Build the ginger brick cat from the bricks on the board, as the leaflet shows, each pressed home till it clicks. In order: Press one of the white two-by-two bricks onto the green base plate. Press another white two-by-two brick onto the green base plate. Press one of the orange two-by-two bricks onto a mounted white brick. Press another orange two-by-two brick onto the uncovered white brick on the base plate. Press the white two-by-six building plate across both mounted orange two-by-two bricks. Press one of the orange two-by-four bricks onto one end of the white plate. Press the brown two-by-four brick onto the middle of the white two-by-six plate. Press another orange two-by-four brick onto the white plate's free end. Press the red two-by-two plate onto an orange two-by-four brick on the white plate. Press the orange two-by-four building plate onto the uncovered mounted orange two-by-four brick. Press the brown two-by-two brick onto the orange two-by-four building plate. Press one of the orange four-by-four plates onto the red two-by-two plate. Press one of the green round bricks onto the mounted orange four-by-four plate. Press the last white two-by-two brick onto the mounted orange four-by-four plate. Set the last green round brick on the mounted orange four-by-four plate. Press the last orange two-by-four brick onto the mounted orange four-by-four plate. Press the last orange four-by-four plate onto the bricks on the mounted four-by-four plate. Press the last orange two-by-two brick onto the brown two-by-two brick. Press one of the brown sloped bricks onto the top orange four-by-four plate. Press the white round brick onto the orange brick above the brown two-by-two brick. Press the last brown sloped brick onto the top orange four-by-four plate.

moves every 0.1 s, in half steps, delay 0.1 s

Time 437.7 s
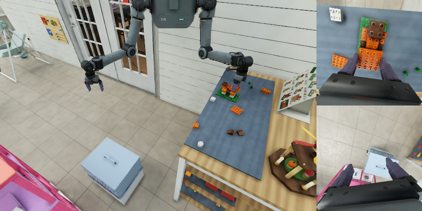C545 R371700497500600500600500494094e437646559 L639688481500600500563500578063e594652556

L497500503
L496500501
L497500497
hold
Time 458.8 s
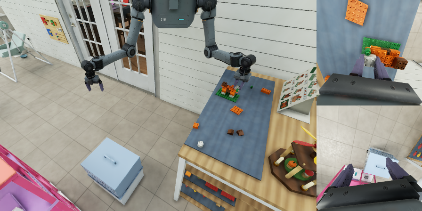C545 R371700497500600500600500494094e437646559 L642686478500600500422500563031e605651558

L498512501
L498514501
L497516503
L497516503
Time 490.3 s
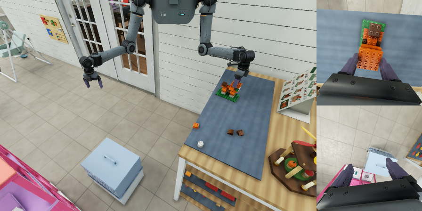C545 R371692497500600500600500494094e437639559 L639680481500600500563500578063e592644554

L500510500
L500504500
L502502499
hold
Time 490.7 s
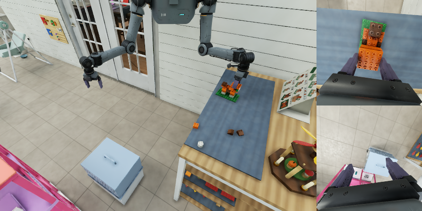C545 R371692497500600500600500494094e437639559 L639682481500600500562500578063e592644554

L501502502
L497502503
hold
L496502501
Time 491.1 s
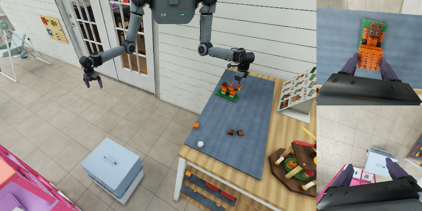C545 R371692497500600500600500494094e437639559 L639682481499600500562500578063e592644554

L497502499
hold
L499502496500500500500
L499502498
L500502500
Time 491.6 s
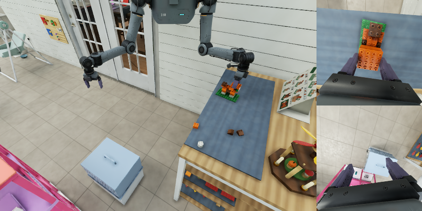C545 R371692498500600500600500494094e437639559 L639682481500600500562500578063e592644554

L500504500
L498506501
L499512503
L497516503
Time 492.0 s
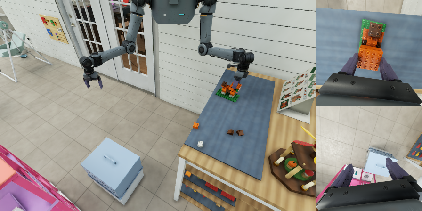C545 R371692497500600500600500494094e437639559 L639682481500600500562500578063e592644555

L497518503
hold
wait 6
L498508501
L500502500500500500513
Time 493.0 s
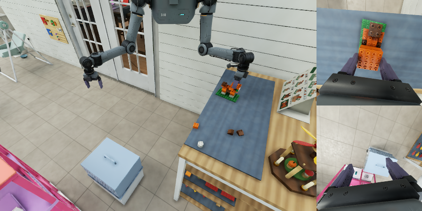C545 R371693497500600500600500494094e437639559 L639682481500600500562500578063e592645555

L499500498
hold
hold
hold
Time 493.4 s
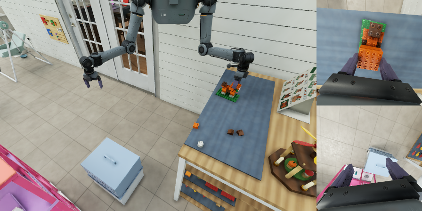C545 R371692498500600500600500494094e437639559 L638682481500600500562500578073e592645555

hold
L501498502
L500484500
L500474500
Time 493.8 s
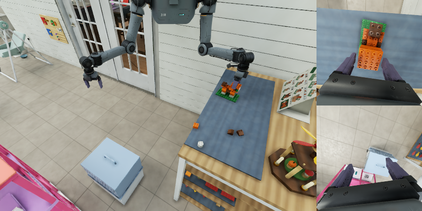C545 R371692498500600500600500494094e437639559 L638681481500600500562500578076e592644554

L500480500
hold
L500500500
L500500500500500500460
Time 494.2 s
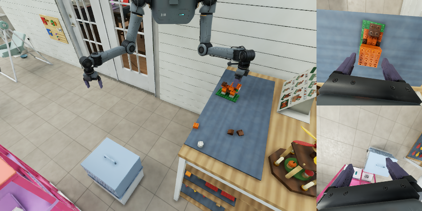C545 R371692498500600500600500494094e437639559 L638678481500600500562500578076e591644553

L500500500500500500460
L500502500500500500460
hold
L500500500500500500460
L500500500500500500460
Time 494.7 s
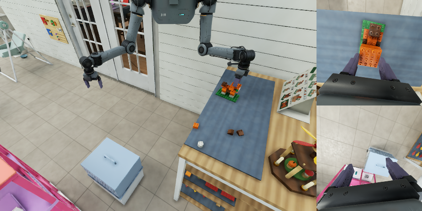C545 R371692498500600500600500494094e437639559 L638678481500600500562500578044e591644553

L500500500500500500464
hold
hold
hold
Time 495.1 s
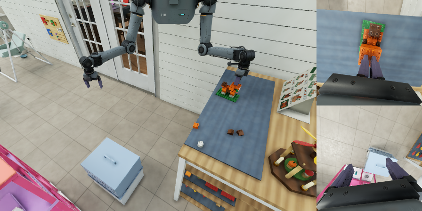C545 R371692498500600500600500494094e437639559 L638678481500600500562500578004e591644553

L503500501
L507504508
L512510515
L509514514
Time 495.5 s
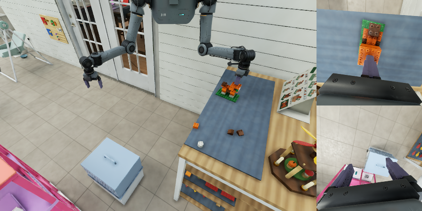C545 R371692497500600500600500494094e437639559 L639678482500600500562500578000e591644554

L503516508
L498522505
L496532508
L495532508
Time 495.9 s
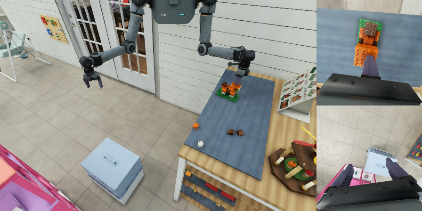C545 R371692497500600500600500494094e437638559 L640680483500600499562501578000e591645556

L494526507
L497512503
L497498497
L484494480
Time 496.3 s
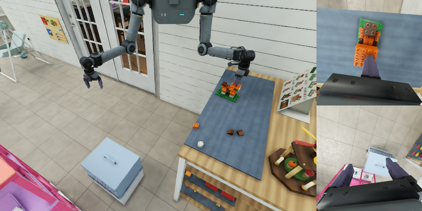C545 R371693497500600500600500494094e437639559 L640680483500600499562501578000e591645555

L475494467
L480502475
L492514495
L498522505
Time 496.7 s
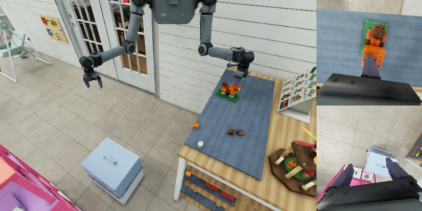C545 R371692497500600500600500494094e437639559 L636680478500600500562500578000e592644554

L497530510
L497530510
L497526510
L498510507
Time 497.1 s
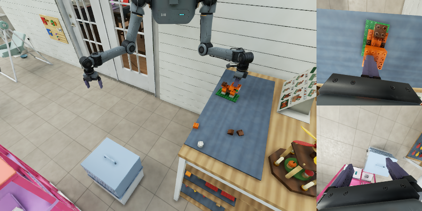C545 R371692497500600500600500494094e437639559 L636680478500600499562500578000e592644554

L503496508
L516492520
L526494529
L519504523
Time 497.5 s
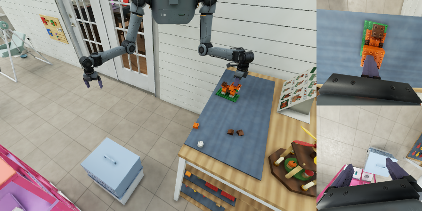C545 R371692498500600500600500494094e437639559 L638680480500600500562500578000e592644554

L506514511
L497520503
L496526506
L494528507
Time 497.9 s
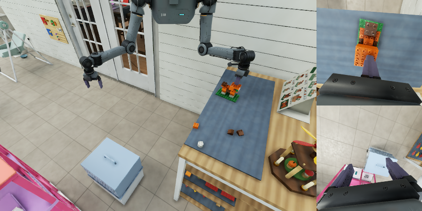C545 R371692497500600500600500494094e437639559 L640680483500600500562500578000e591645556

L496524506
L496510501
L497494499
L499484498e496496484
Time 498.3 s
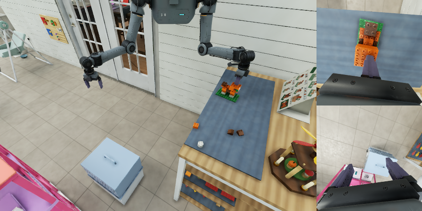C545 R371693497500600500600500494094e437639559 L640681483500600500562500578000e592645556

L501480497
L501486497
hold
hold
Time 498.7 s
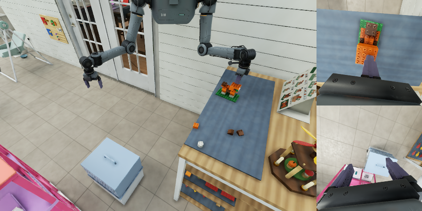C545 R371692497500600500600500494094e437639559 L640677483500600500562500578000e591644554

hold
L500498500
L500496500
L500496500
hold
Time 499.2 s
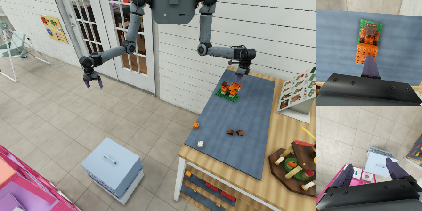C545 R371692498500600500600500494094e437639559 L640677483500600500562500578000e591644553

hold
B501499500
B505497500
B511492500
B520486500
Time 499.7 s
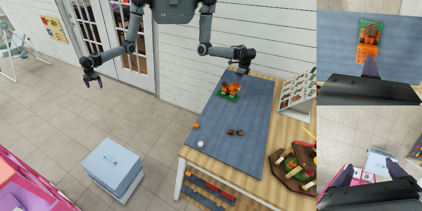C545 R370693497500600500600500494094e435639557 L639677482500600500562500578000e589644551

B528481500
B535476500
B541472500
B547468500
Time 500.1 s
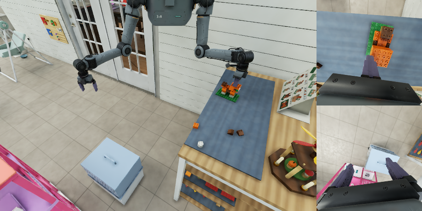C545 R360693484500600500600500494094e424639543 L630677469500600500562500578000e578644537

B551465500
B553464500
B555463500
B555462500
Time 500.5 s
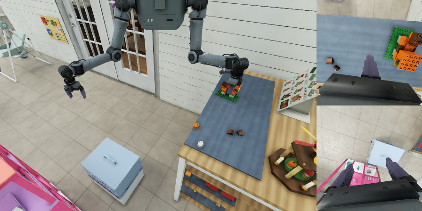C545 R343692462500600500600500494094e407639521 L612677447500600500562500578000e561644515

B554463500
B552465500
B549467500
B544470500
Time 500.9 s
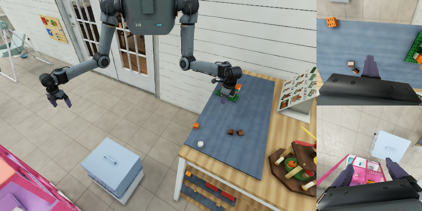C545 R326692439500600500600500494094e390639499 L595677425500600500562500578000e544644493

B538474500
B531478500
B524483500
B516489500
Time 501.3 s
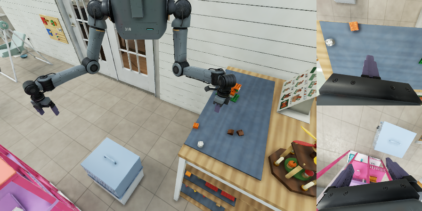C545 R313692424500600500600500494094e379639485 L583677409500600500562500578000e533644479

B508495500
hold
hold
hold
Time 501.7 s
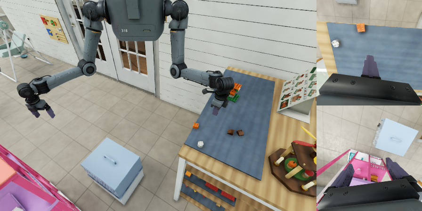C545 R312692421500600500600500494094e378639483 L581677407500600500562500578000e531644477

hold
hold
hold
L485502501500508500540
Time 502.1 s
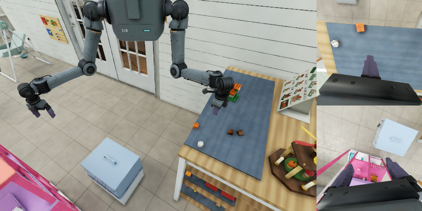C545 R312692421500600500600500494094e378639483 L581677407500600500562500578000e531644477

L467508502500516500540
L448524504500522500540
L438540506500526500540
L434552507500528500540
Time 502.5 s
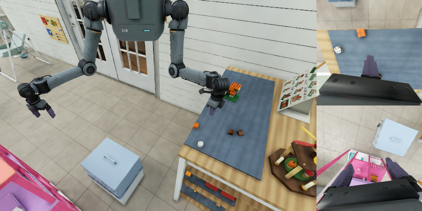C545 R311692421500600500600500494094e378639483 L573680407500600500572500570011e527646482

L436560505500530500531
L448560504500530500500
L461554504500528500500
L477538502500530500500
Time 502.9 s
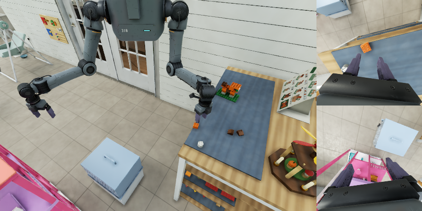C545 R311692421500600500600500494094e378639483 L560693408501600500586499552049e526647489

L489522500501532502500
L496510500501534502500
L497506499500534500500
L500504500500534500500
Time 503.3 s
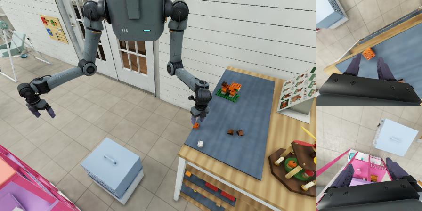C545 R311692421500600500600500494094e378639483 L557697408500600500596500529049e526647489

L502502499500534500500
L500502500500536500500
L500502500500536500500
L500502500500534500500
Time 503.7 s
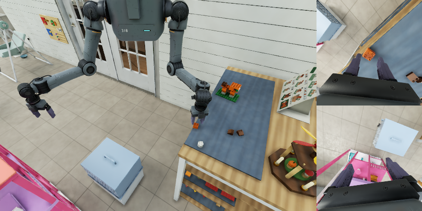C545 R311692421500600500600500494094e378639483 L557698408500600500600500502049e526647488

L499502498500534500500
L499502498500534500500
L500502500500534500500
L501502502500528500500
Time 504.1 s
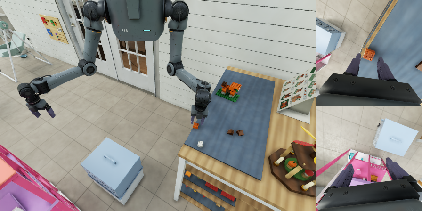C545 R311692421500600500600500494094e378639483 L557699408501600500597500476049e526647487

L500502500501518502500
L500500500501508502500
L500500500500502500500
L500500500
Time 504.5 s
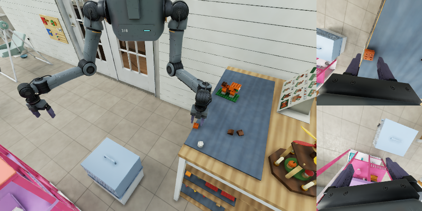C545 R311692421500600500600500494094e378639483 L557699408500600500594500465049e525646486

hold
hold
hold
L501500502
L503500501
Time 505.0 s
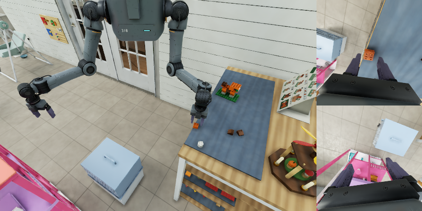C545 R311692421500600500600500494094e378639483 L557699408500600500594500465049e526646486

hold
hold
hold
L498510501
L497522503
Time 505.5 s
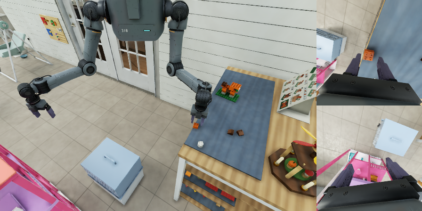C545 R311692421500600500600500494094e378639483 L557700408500600500594500465049e526647487

L500532504
L501534502
L500526500
L500514500
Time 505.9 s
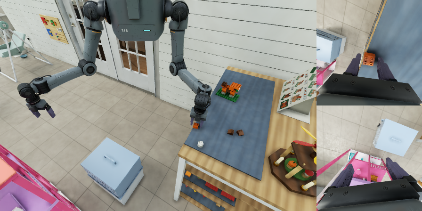C545 R312692421500600500600500494094e378639483 L557706409500600500594500465049e531647489

hold
L500502500
L499500498500498500460
L500500500500498500460
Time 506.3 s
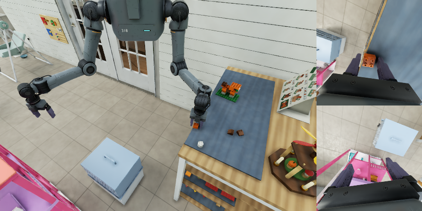C545 R311692421500600500600500494094e378639483 L557707409500600500594500465049e532647489

L500500500500500500460
hold
L500500500500500500467
hold
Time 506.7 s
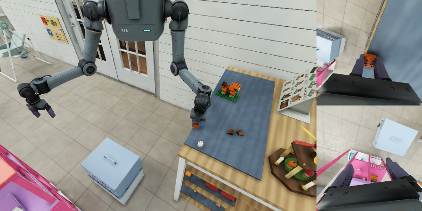C545 R311692421500600500600500494094e378639483 L557707409500600500594500465031e532647489

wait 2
Le495502510
hold
Le494502519
hold
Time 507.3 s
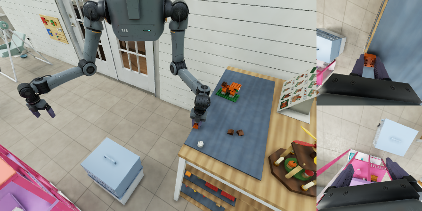C545 R312692421500600500600500494094e378639483 L557707409500600500594500465031e531647492

L498500501e495502517
Le497502516
hold
hold
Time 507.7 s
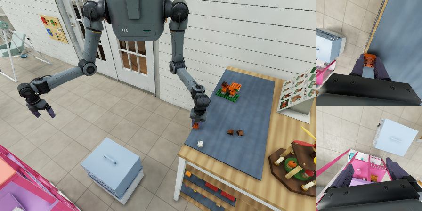C545 R311692421500600500600500494094e378639483 L557707409500600500594500465031e530648494

hold
hold
L500498500
L505486507500502500500e504500511
L512470515500504500500e505500519
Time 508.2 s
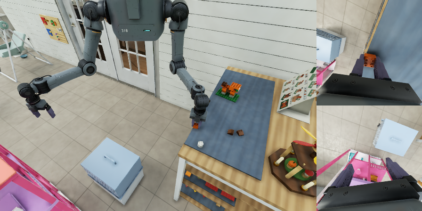C545 R311692421500600500600500494094e378639483 L557706409500600500594500465031e531648495

L526458537500508500500e503502531
L544456556500508500500e497502539
L557458573500508500500
L561462580500508500500
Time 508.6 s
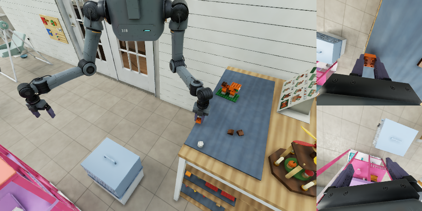C545 R312692421500600500600500494094e378639483 L563699416500600500592500461031e530648501

L563468584502508499500
L565470583502508499500
L566472582500508500500
L565476585500508500500
